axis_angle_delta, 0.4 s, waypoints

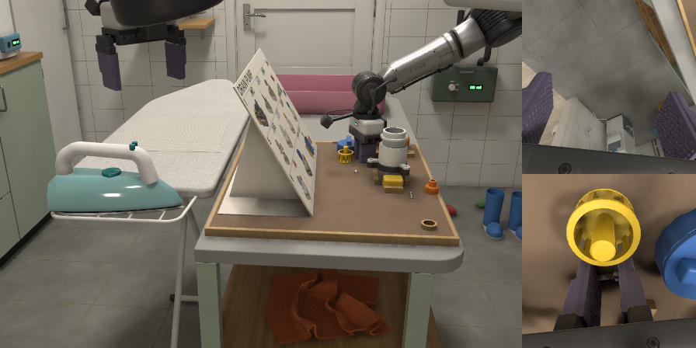R 479 -186 30, 0 0 -100, 90 -44 0, 19. L 360 466 351, 0 0 -100, 0 -100 0, 94. Base. Camera -378 854 523, 72 -59 -38, -64 -77 -1

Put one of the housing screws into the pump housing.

right position: 0.0 -3.2 4.6; rotation: 0.00 0.00 -1.00 24.5; gripper: 0.0
left position: 0.0 0.0 0.0
base: 0.0 0.0 0.0
